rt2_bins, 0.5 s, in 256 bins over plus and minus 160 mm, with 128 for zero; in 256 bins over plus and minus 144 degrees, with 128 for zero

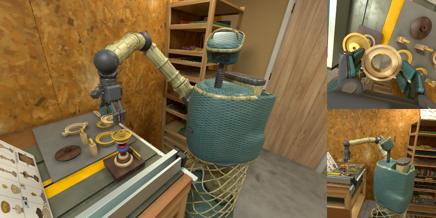R 649 66 1096, 0 0 -100, 45 -89 0, 90. Base. Camera 658 668 1401, -34 -84 -41, -93 36 4

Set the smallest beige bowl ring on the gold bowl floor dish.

0 109 183 132 128 128 133 72 128 128 128
